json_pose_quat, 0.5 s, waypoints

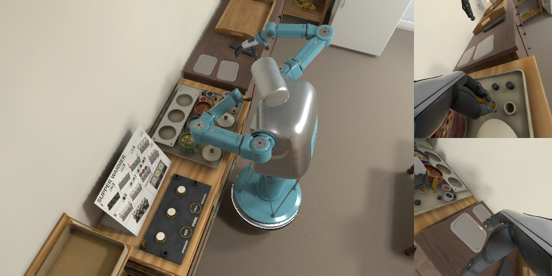R 360 -444 175, 0 0 -100, 99 17 0, 96, tips 15 -12 123, 21 106 124, 4 106 125. L 373 -150 49, 0 0 -100, -65 76 0, 7, tips 15 -35 124, 25 -53 125, 6 -60 125. Base. Camera 97 1104 1579, 17 -54 -82, -94 -34 3
{"right": {"position": [0.360, -0.444, 0.175], "rotation": [0.001, -0.645, -0.764, 0.000], "gripper": 0.096, "thumb": [0.015, -0.012, 0.123], "index": [0.021, 0.106, 0.124], "middle": [0.004, 0.106, 0.125]}, "left": {"position": [0.373, -0.150, 0.049], "rotation": [0.001, 0.345, -0.938, -0.001], "gripper": 0.007, "thumb": [0.015, -0.035, 0.124], "index": [0.025, -0.053, 0.125], "middle": [0.006, -0.060, 0.125]}, "base": [0.000, 0.000, 0.000]}

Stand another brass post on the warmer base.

{"left": {"position": [0.383, -0.123, 0.148], "rotation": [0.001, 0.373, -0.928, 0.001], "gripper": 0.000, "thumb": [0.016, -0.045, 0.120], "index": [0.023, -0.049, 0.124], "middle": [0.006, -0.054, 0.122]}}
